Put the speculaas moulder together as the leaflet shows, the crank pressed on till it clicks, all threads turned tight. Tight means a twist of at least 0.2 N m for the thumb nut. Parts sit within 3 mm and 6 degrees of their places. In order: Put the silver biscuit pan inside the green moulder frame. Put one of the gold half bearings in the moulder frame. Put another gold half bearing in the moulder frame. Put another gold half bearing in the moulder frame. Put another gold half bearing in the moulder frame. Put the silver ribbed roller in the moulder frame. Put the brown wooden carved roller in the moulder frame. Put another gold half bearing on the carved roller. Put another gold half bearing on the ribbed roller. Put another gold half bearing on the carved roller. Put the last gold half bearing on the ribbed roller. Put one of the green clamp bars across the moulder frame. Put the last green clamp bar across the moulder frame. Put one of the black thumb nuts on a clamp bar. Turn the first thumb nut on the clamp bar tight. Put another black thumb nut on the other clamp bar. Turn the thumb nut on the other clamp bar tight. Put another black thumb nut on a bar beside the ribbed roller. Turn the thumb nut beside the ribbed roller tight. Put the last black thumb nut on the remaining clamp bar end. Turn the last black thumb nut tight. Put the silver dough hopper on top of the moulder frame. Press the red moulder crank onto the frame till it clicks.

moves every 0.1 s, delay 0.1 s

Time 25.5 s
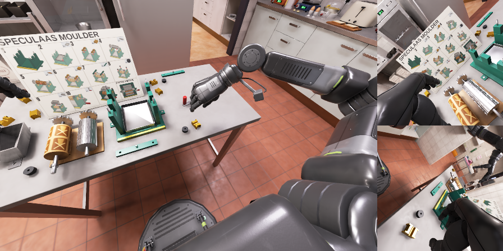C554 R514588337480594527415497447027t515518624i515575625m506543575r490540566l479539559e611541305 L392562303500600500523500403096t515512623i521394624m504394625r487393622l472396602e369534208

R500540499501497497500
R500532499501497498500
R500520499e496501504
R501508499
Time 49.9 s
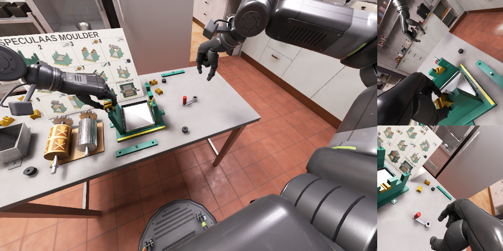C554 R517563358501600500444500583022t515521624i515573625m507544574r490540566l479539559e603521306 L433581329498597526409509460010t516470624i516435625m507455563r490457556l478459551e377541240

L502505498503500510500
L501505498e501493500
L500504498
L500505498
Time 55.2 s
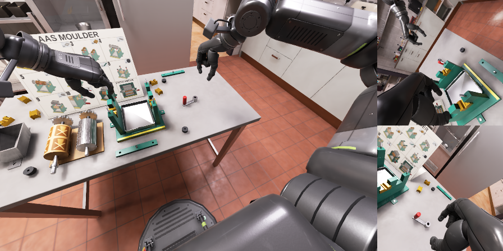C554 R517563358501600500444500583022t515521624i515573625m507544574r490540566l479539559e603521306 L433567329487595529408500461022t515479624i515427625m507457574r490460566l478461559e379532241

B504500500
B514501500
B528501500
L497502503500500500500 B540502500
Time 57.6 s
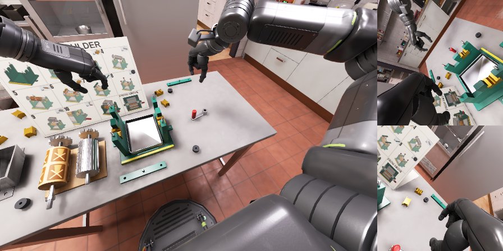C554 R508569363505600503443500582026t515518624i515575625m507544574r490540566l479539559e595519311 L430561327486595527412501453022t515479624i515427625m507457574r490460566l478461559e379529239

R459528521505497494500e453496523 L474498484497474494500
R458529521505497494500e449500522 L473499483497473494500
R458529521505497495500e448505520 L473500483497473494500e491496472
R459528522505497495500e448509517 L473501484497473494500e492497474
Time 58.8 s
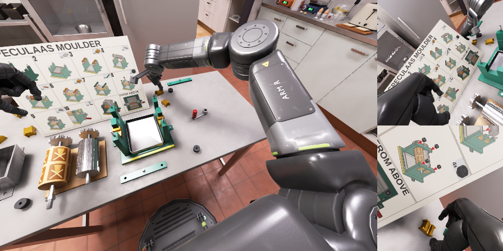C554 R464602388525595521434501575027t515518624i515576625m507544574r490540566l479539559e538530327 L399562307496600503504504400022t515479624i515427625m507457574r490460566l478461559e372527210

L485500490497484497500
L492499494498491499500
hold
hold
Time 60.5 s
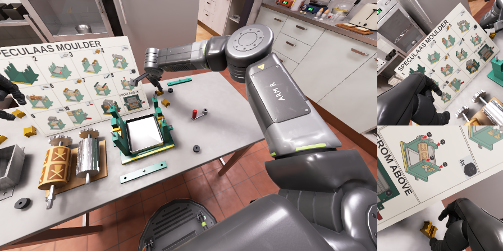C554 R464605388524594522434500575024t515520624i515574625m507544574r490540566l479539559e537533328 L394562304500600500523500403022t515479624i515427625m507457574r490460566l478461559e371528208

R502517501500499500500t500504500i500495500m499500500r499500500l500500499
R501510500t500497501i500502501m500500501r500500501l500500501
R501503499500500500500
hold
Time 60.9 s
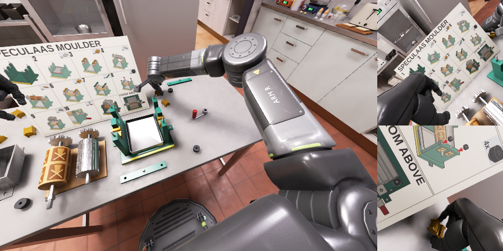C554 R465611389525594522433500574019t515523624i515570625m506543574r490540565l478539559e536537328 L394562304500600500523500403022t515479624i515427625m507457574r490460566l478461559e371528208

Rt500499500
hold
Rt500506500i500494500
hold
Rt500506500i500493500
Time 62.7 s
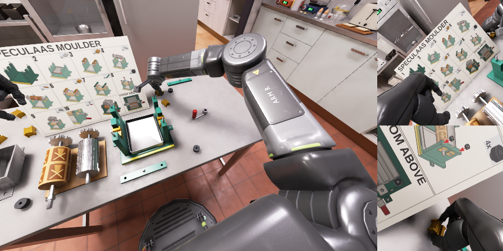C554 R465611389525594522433500574011t515527624i515563626m507544567r491540559l479540553e536537328 L394562304500600500523500403022t515479624i515427625m507457574r490460566l478461559e371528208

R502489499500499500500
R501477499500498500500r499502499
R501463497500497501500t500509498
R502454494499496501500
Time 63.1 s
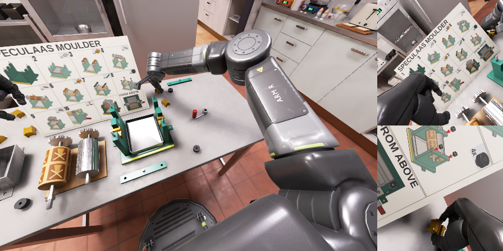C554 R465606388524594522432501573011t515527624i515563626m507544566r490542558l479541553e537535328 L394562304500600500523500403022t515479624i515427625m507457574r490460566l478461559e371528208

R504451488499493501500t500510498i501491498m500501499l500501499
R504454481499489501500t501511498i502489497m500501498r500501499e521474495
R506460474499482502500t501512497i502487496
R507466469498477503500t501514496i502486495r500500499l500500499
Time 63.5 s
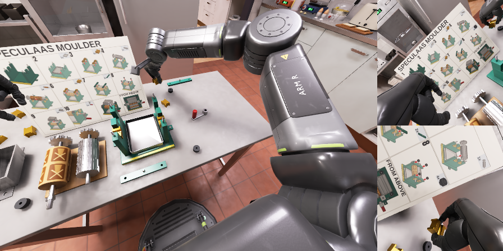C554 R466588383520595524424500564011t515528624i515563626m507545564r490543557l478541552e545526327 L394562304500600500523500403022t515479624i515427625m507457574r490460566l478461559e371528208

R509472464497474504500t501515496i502485495m500500499r500500499
R510476460497473504500
R510478457497473504500
R510479455497472504500e534506496
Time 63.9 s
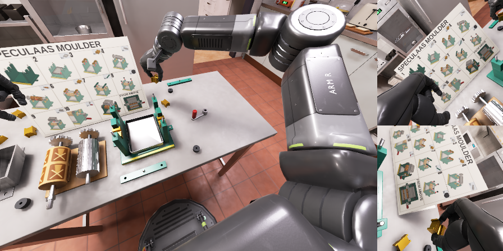C554 R468577369506596526406497533011t515528624i515563626m507545563r490543556l478541551e560522326 L394562304500600500523500403022t515479624i515427625m507457574r490460566l478461559e371528208

R509479455497472504500e530508496
R509479455497472504500e526509496
R509481456497473504500e521513498
R509482457497473504500e517513498
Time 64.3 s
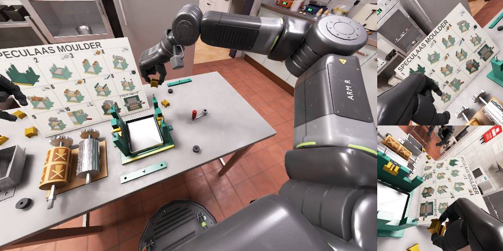C554 R471569351492597523400493496011t515528624i515563626m507545563r490543556l478541551e573525324 L394563305500600500523500403022t515479624i515427625m507457574r490460566l478461559e371528208

R508489463497475504500e512513500
R507499470497478503500
R504513479498485502500
R503524487
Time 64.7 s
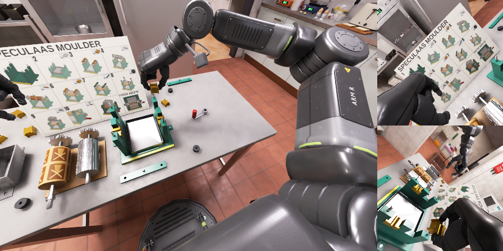C554 R473566337481597516407487465011t515528624i515563626m507545563r490543556l478541551e579530324 L394562304500600500523500403022t515479624i515427625m507457574r490460566l478461559e371528208

R502526493
R501522496
R501513498
hold
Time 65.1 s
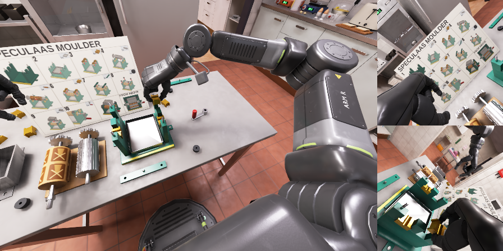C554 R474576334480597514408487462011t515528624i515563626m507545563r490543556l478541551e580535324 L394562304500600500523500403022t515479624i515427625m507457574r490460566l478461559e371528208

hold
hold
R501499500
R501501502
R501503502
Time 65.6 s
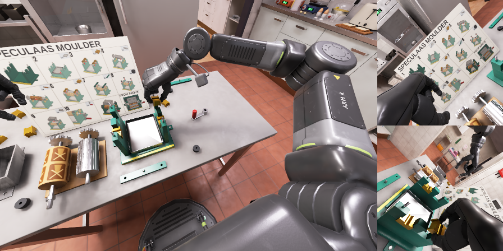C554 R474577335480597514408487462011t515528624i515563626m507545563r490543556l478541551e581536325 L394562304500600500523500403022t515479624i515427625m507457574r490460566l478461559e371528208

R501503501
R501502500
R500501500
R499500499
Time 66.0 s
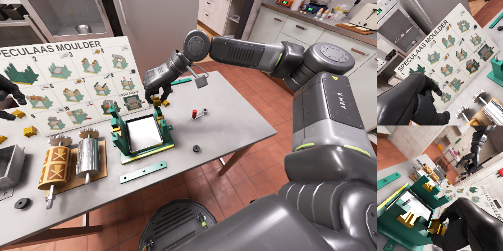C554 R474578335480597514408487462011t515528624i515563626m507545563r490543556l478541551e580537325 L394562304500600500523500403022t515479624i515427625m507457574r490460566l478461559e371528208

R499499499
R499499500
hold
R500500501
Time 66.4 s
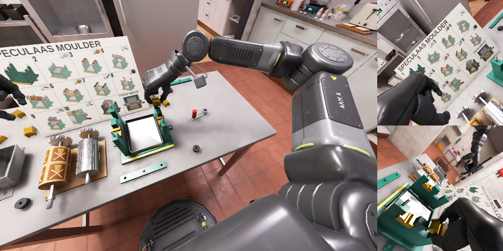C554 R473579336480597514408487462011t515528624i515563625m507545563r490543556l478541551e580537325 L394562304500600500523500403022t515479624i515427625m507457574r490460566l478461559e371528208

R500501500
R500502500e498497500
R501502500
R501502499502500499500
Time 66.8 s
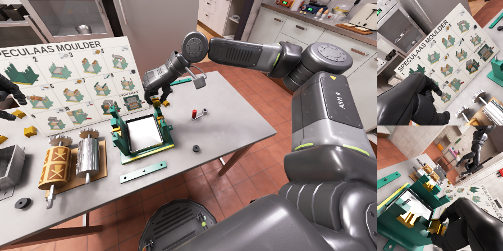C554 R473580336480597514408487462011t516528624i515563625m507545563r490543556l478541551e579537325 L394562305500600500523500403022t515479624i515427625m507457574r490460566l478461559e371528208

R500504498506500497500
R499505497510500495500
R499504497512500495500
R500504497510500495500
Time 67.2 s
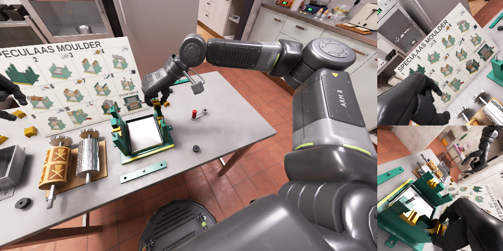C554 R473582335485596523408495461011t516528624i515563625m507545563r490543556l478541551e579534325 L394562305500600500523500403022t515479624i515427625m507457574r490460566l478461559e371528208

R500504498506500497500
R501505499
R501505499
R501505499
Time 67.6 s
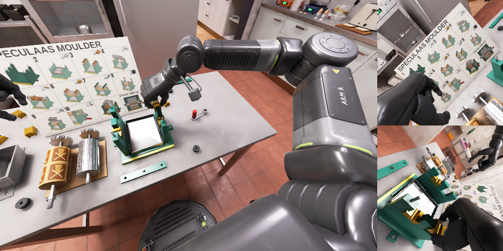C554 R473584335488595530408501461011t515528624i515563625m507545563r490543556l478541551e577532325 L394562305500600500523500403022t515479624i515427625m507457574r490460566l478461559e371528208

R501505499
R500505499
R501505499
R501505499
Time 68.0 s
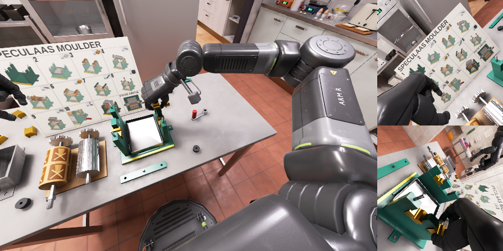C554 R473586335488595530408501461011t515528624i515563625m507545563r490543556l478541551e577533325 L394562305500600500523500403022t515479624i515427625m507457574r490460566l478461559e371528208

R501505500
R501505500
R501504499
R501503499
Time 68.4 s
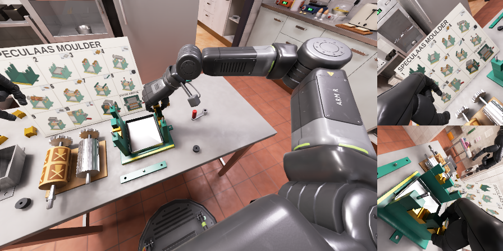C554 R473589335488595530408501461011t515528624i515563625m507545563r490543556l478541551e577534326 L394562305500600500523500403022t515479624i515427625m507457574r490460566l478461559e371528208

R500502499
hold
hold
R501499500
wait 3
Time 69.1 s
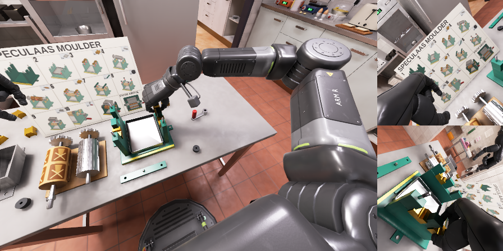C554 R473589335488595530408501461011t515528624i515563625m507545563r490543556l478541551e577535326 L394562305500600500523500403022t515479624i515427625m507457574r490460566l478461559e371528208

R501499499
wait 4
Rt500508498i501492498
Rt500501500i500499500
Rt500499500i500501500
Rt500499500i500501500
Rt500498500i500502500
Rt500498500i500502500
Rt500493500i500508500m500500502r500498502l500499502
Rt500495500m500499505r500499504l501498505
Rm499500506r500497505l500499504
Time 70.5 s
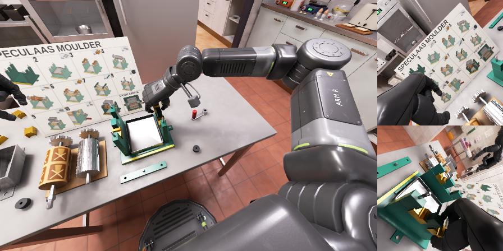C554 R473589335488595530408501461021t515522625i515570626m507545564r490542557l478541552e577535326 L394562305500600500523500403022t515479624i515427625m507457574r490460566l478461559e371528208

Rm499500506r500499506
Rm500500506l500500502
Rm500500502r500501503
R501496500m500500502r500500502
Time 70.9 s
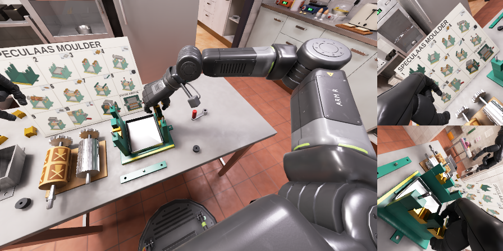C554 R473589335488595530408501461024t515520625i515573626m506544572r490540564l478540556e577535326 L394562305500600500523500403022t515479624i515427625m507457574r490460566l478461559e371528208

R500490500m500500502r500500502l500500502
R500482500m500500502
R501476499m500500501
R501475499l501500501
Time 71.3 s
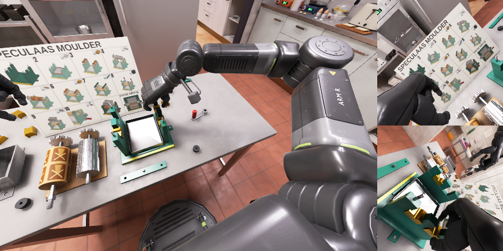C554 R473585335488595530408501461024t515520625i515573626m506544574r490540566l478540558e577534325 L394562305500600500523500403022t515479624i515427625m507457574r490460566l478461559e371528208

R501480499
R501485499
hold
hold
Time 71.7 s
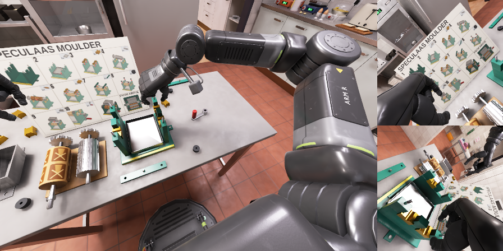C554 R473578335488595530408501461024t515520625i515573626m506544574r490540566l479540559e577531325 L394562305500600500523500403022t515479624i515427625m507457574r490460566l478461559e371528208

hold
hold
hold
R500500499
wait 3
R501490500
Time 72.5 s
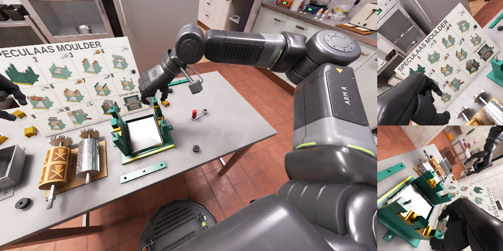C554 R473578335488595530408501461024t515520625i515573626m506544574r490540566l479540559e577531325 L394562305500600500523500403022t515479624i515427625m507457574r490460566l478461559e371528208

R501480500e499491499
R501471499e497487497
R500468499e498487497
R501471499e498488497
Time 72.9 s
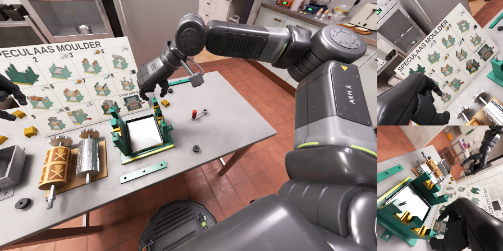C554 R473571335488595530408501461024t515520625i515573626m506544574r490540566l479540559e577528324 L394562305500600500523500403022t515479624i515427625m507457574r490460566l478461559e371528208

R501479499
R501488499
hold
hold
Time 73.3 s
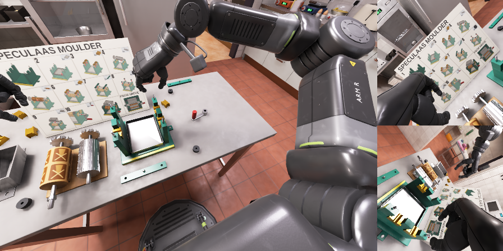C554 R473563335488595530408501461024t515520625i515573626m506544574r490540566l479540559e576525324 L394563305500600500523500403022t515479624i515427625m507457574r490460566l478461559e371528208

R501499500
hold
B501503500
B504513500
B508527500
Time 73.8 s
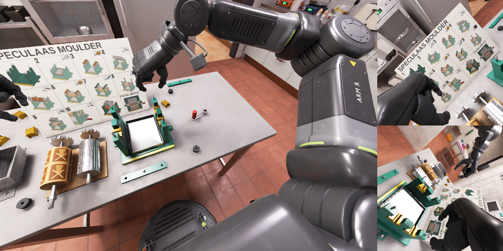C554 R473563335488595530408501461024t515520625i515573626m506544574r490540566l479540559e576525323 L393563305500600500523500403022t515479624i515427625m507457574r490460566l478461559e371528208

B512540500
B514549500
B516554500
B516553500
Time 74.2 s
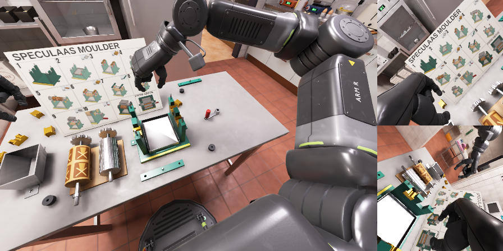C554 R472563335488595530408501461024t515520625i515573626m506544574r490540566l479540559e578525324 L393563305500600500523500403022t515479624i515427625m507457574r490460566l478461559e374528208

B514548501
B512540501
B509529500
B505515500
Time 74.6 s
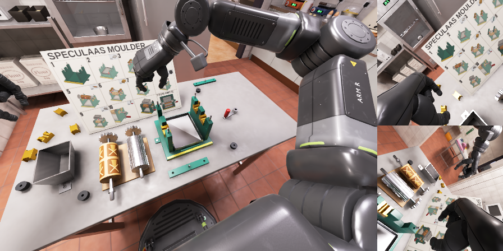C554 R474563335489595530408501461024t515520625i515573626m506544574r490540566l479540559e579525324 L394563305500600500523500403022t515479624i515427625m507457574r490460566l478461559e374528209

hold
hold
hold
L498500499
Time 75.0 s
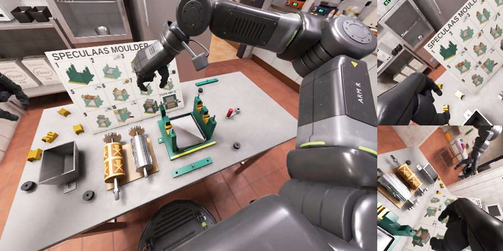C554 R474563335488595530408501461024t515520625i515573626m506544574r490540566l479540559e576525323 L394562305500600500523500403022t515479624i515427625m507457574r490460566l478461559e371528208

hold
hold
hold
hold
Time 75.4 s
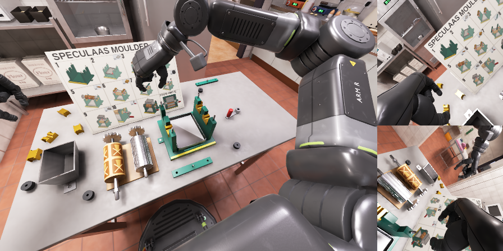C554 R473563335488595530408501461024t515520625i515573626m506544574r490540566l479540559e576525324 L394563305500600500523500403022t515479624i515427625m507457574r490460566l478461559e371528208

R503488500 L498503500501507501500t500503500i499497500
R507478502500502500500 L494509501502515502500
R521479508498510501500 L490515502503523503500
R537489514495519502500 L489517503504527504500i500499500
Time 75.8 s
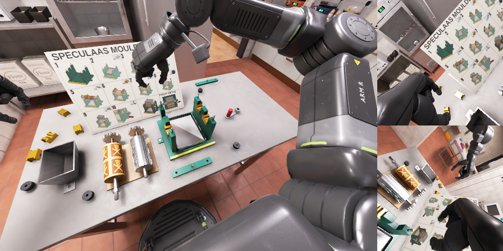C554 R475558336489595530407501463024t515520625i515573626m506544574r490540566l479540559e576524323 L392566305498600501510502401026t515481624i515425625m507457574r490460566l478461559e370530207

R550498520494524502500e542505482 L489519503505529504500
R555502522493526502500e543506479 L490518503505529504500
R555503522493526502500 L489518503505529504500
R555504522494527502500 L488519503505530505500
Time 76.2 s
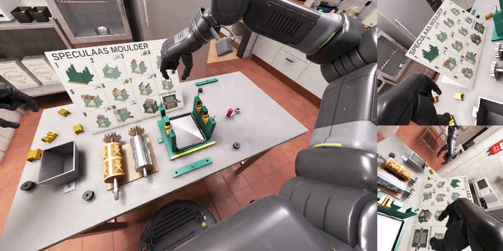C554 R494558344495597524400496496024t515520625i515573626m506544574r490540566l479540559e591526317 L387573307495599509470507405027t515482624i515424625m507457574r490460566l478461559e369537204

R554504522494526502500 L487520503504529505500
R555504523494526502500 L487519503504529504500
R555504523494526501500 L488518503504529504500
R554504522494526501500e523511480 L488518503505529504500e500508518
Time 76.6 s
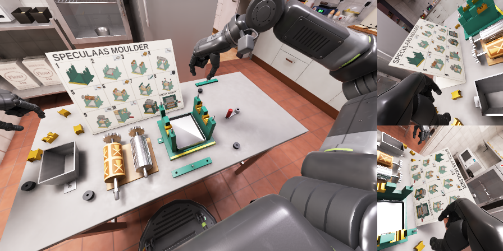C554 R516560354499599516406494532024t515520625i515573626m506544574r490540566l479540559e606532308 L381582309495598516435509425027t515482624i515424625m507457574r490460566l478461559e368542207

R555503522493527502500 L487519503505530505500
R555503522493527502500 L487519503505530505500
R554504522494526501500 L487519503504530505500
R552504521494524501500 L487520503504530504500
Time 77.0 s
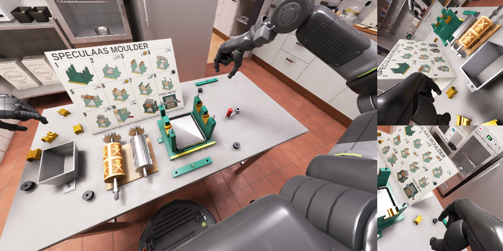C554 R538561362501600507424496565024t515520625i515573626m506544574r490540566l479540559e615537300 L376589311497597525410508458027t515482624i515424625m507457574r490460566l478461559e368545215

R544503517495521501500 L487520503504530504500
R533501513496516501500 L487519503504529505500e510506536
R519500507498509500500 L487518503504528505500e512504538
L488517503504525504500
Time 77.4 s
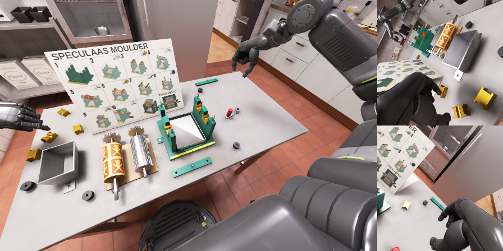C554 R554563369500600499444500583024t515520625i515573626m506544574r490540566l479540559e618541296 L371598312503595530400504498027t515482624i515424625m507457574r490460566l478461559e371550228

L492516502502518503500
R499498499501500500500 L495514501501510502500
L498509499
R500498498 L499503499500501501500
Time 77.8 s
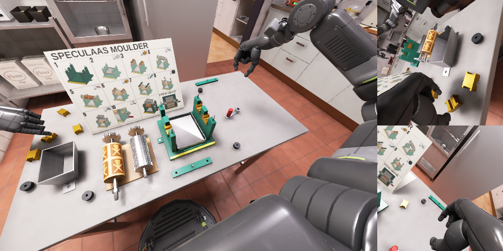C554 R555563369500600500445500584024t515520625i515573626m506544574r490540566l479540559e618541295 L368604313507595532402501520027t515482624i515424625m507457574r490460566l478461559e376552239

hold
hold
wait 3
R499498499 L499499498
L498499498
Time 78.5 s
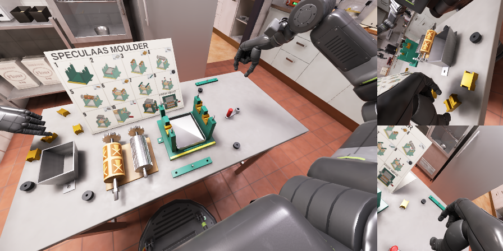C554 R555563369500600500445500584024t515520625i515573626m506544574r490540566l479540559e619541295 L368604313506595531402500520027t515482624i515424625m507457574r490460566l478461559e376552240

hold
R499499498
hold
hold
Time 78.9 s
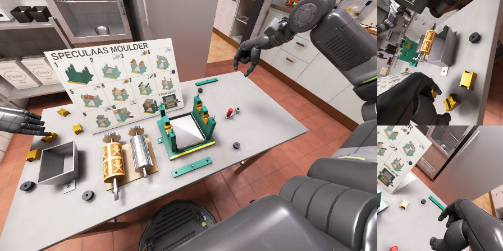C554 R555563369500600500445500584024t515520625i515573626m506544574r490540566l479540559e618541295 L368604313506595531402500520027t515482624i515424625m507457574r490460566l478461559e376552240

L501507499501501500500t500498500i500501500
L502516499t501494499i501505499m500500499r500500499l500500499
L502520499t500498500i500502500m500500501r500500501l501500500
L501516499t500497500i500502500m499500500r499500500
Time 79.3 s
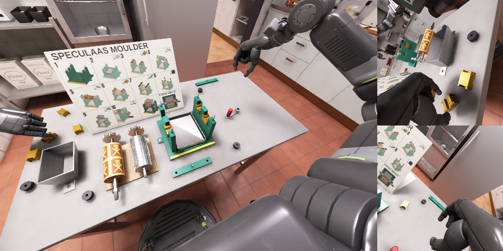C554 R554563369500600500445500583024t515520625i515573626m506544574r490540566l479540559e618541295 L368607313507595532402500521024t515480624i515426625m507457574r490460566l478461559e376554240

L500509499t501493499i501507499m500500498r500500498l500500499
Lt500499500i500501500m500499500r500500499l500500501
Lt500503501i500498501m500500501r500500501l500500501
Lt499505501i499496501
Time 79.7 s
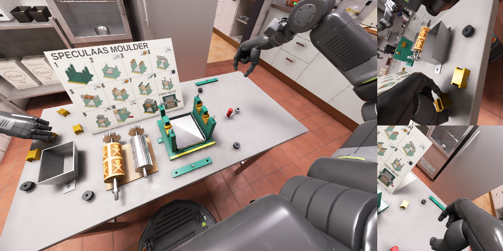C554 R554563369500600500445500583024t515520625i515573626m506544574r490540566l479540559e618541295 L368612313507595532402500521016t516474624i516431624m506457573r490460565l479461559e377556240

hold
Lt500494500i500505500
hold
Lt500494500i500505500
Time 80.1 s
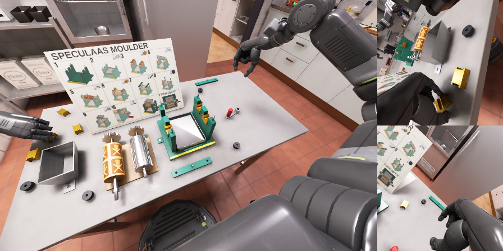C554 R554563369500600500445500583024t515520625i515573626m506544574r490540566l479540559e618541295 L368612313507594532402500521018t515476625i515429626m506457574r490460566l479461560e376556240

Lt500495500i500505500
Lt500495500i500505500
Lt500500499i500506500
Lt500497499i500504499l500500499
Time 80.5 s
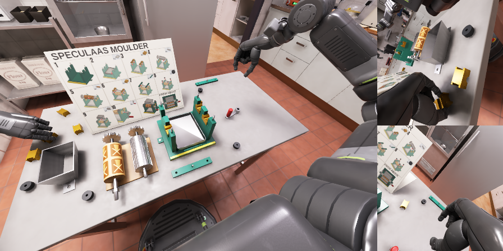C554 R554563369500600500445500583024t515520625i515573626m506544574r490540566l479540559e618541295 L368612313507594532402500521011t515471625i515434626m506457574r490460566l479461560e377556240

Lt501491497i501509497m500500498r500500498l500500498
Lt501484496i502512496m500500497r500500497l501500497
Lt501484496i502513496m500500497
Lm500500497r500500497l501499497
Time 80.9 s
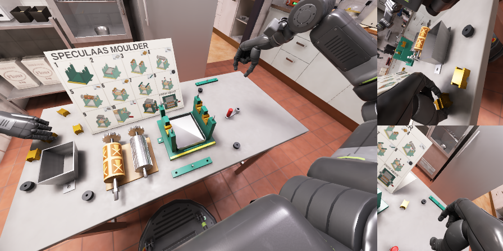C554 R554563369500600500445500583024t515520625i515573626m506544574r490540566l479540559e618541295 L368612313507594532402500521010t515471624i516436625m506457572r490460564l479461558e377556240

Lm500500497r500500497
Lm500500497l501500498
Lm500500497r500500497l500500498
hold
L500497499m500500497r500499497l500500498
